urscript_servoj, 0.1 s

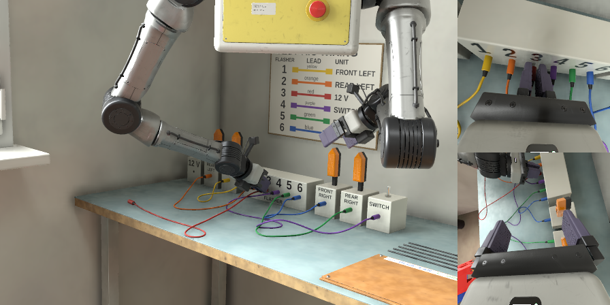R joints -36 3 -1 140 -135 73 -48, 238 -118 226, 41 68 -61, 80 -59 -12, 94. L joints 12 36 -68 98 -27 -27 -115, 388 95 57, 67 -48 -56, -58 -82 0, 11. Torso joints 545. Base. Camera -1378 -122 456, 97 18 -17, 18 -98 2
servoj([-0.6287, 0.0516, -0.0206, 2.4476, -2.3566, 1.2810, -0.8424]) # right
rq_move(0) # right
servoj([0.2134, 0.6272, -1.1927, 1.7076, -0.4764, -0.4735, -2.0026]) # left
rq_move(226) # left
set_torso([0.545])
set_base([0.000, 0.000, 0.0000])

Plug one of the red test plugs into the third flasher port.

servoj([-0.6224, 0.0542, -0.0168, 2.4470, -2.3535, 1.2845, -0.8400]) # right
servoj([0.2462, 0.6077, -1.2069, 1.6912, -0.4497, -0.4814, -2.0135]) # left
rq_move(255) # left
set_base([0.000, 0.000, -0.0001])
